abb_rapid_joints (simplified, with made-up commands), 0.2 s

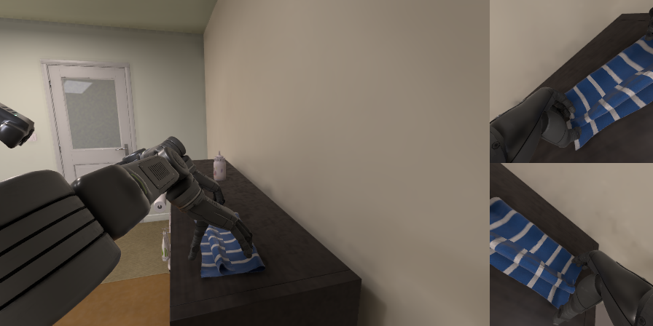R joints 130 33 -104 113 -94 80 -97, 447 -89 42, 0 0 -100, 100 -6 0, 96, tips 15 -12 123, 21 106 124, 4 106 125, -13 107 121, -28 105 102. L joints 110 46 -82 113 77 -88 64, 464 151 37, 0 0 -100, -100 7 0, 28, tips 15 -25 124, 21 -69 125, 4 -68 125, -13 -69 122, -28 -71 110. Torso joints 312. Camera 345 -585 346, 30 93 -20, 95 -31 0
T_ROB_R: MoveAbsJ [130.2,32.8,-103.7,112.6,-94.0,79.9,-97.1], v10, fine, tool0;
T_ROB_R: g_MoveTo 96.0;
T_ROB_R: Set_thumb [15.1,-12.0,123.1];
T_ROB_R: Set_index [21.2,105.9,124.1];
T_ROB_R: Set_middle [3.9,106.3,125.3];
T_ROB_R: Set_ring [-12.5,106.6,121.3];
T_ROB_R: Set_little [-27.9,104.7,102.0];
T_ROB_L: MoveAbsJ [110.4,45.6,-82.1,113.4,77.3,-88.0,63.7], v10, fine, tool0;
T_ROB_L: g_MoveTo 28.4;
T_ROB_L: Set_thumb [15.2,-25.1,124.3];
T_ROB_L: Set_index [21.0,-68.9,124.8];
T_ROB_L: Set_middle [3.7,-68.1,125.0];
T_ROB_L: Set_ring [-12.8,-68.8,121.9];
T_ROB_L: Set_little [-27.7,-71.0,109.6];
Set_torso [312.3];

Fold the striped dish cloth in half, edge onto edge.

T_ROB_R: MoveAbsJ [133.5,35.7,-101.3,111.1,-89.8,82.9,-102.2], v200, fine, tool0;
T_ROB_R: Set_thumb [15.2,-12.1,123.3];
T_ROB_R: Set_index [21.1,106.1,124.4];
T_ROB_R: Set_middle [4.2,105.9,125.0];
T_ROB_R: Set_little [-27.6,104.1,101.7];
T_ROB_L: MoveAbsJ [111.9,45.1,-80.7,108.9,80.8,-87.0,55.9], v150, fine, tool0;
T_ROB_L: g_MoveTo 28.6;
T_ROB_L: Set_thumb [15.4,-25.2,124.4];
T_ROB_L: Set_index [21.1,-69.4,125.5];
T_ROB_L: Set_middle [3.7,-68.5,125.7];
T_ROB_L: Set_ring [-12.8,-68.8,121.8];
T_ROB_L: Set_little [-27.6,-71.1,109.6];
